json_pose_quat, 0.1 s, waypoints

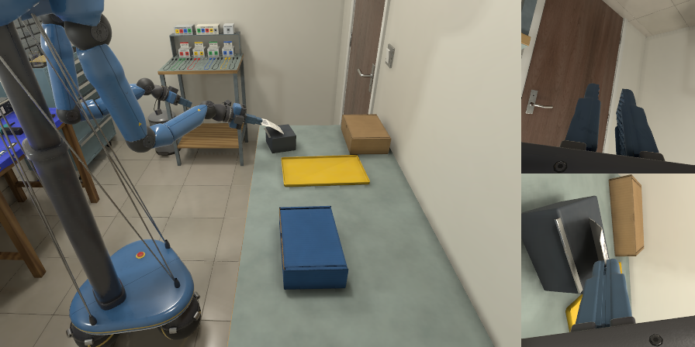R 644 -201 136, 85 -40 -34, 31 -14 94, 0. L 511 200 132, 82 0 -57, 0 100 0, 20. Base. Camera -139 -1275 745, 49 67 -55, 79 -61 -3
{"right": {"position": [0.644, -0.201, 0.136], "rotation": [0.484, 0.690, 0.442, 0.308], "gripper": 0.000}, "left": {"position": [0.511, 0.200, 0.132], "rotation": [0.464, -0.002, 0.886, -0.002], "gripper": 0.020}, "base": [0.000, 0.000, 0.000]}

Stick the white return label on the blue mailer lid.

{"right": {"position": [0.628, -0.229, 0.152], "rotation": [0.485, 0.690, 0.441, 0.307]}, "left": {"position": [0.511, 0.200, 0.131], "rotation": [0.462, -0.002, 0.887, -0.005]}, "base": [0.000, 0.000, -0.001]}
